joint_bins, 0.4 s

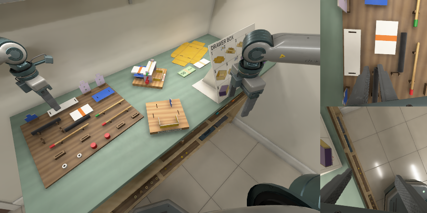R joints 110 72 -112 129 -93 94 -30, 444 -434 125, -2 -21 -98, -100 9 0, 100. L joints 104 47 -114 92 -81 76 -6, 648 330 94, 0 -1 -100, -75 -67 0, 19. Torso joints 655. Base. Camera 131 -19 576, 63 -16 -76, -24 -97 0

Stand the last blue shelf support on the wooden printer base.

128 128 128 128 128 128 128 199 122 146 132 99 128 133 57 38 128 128 128 128
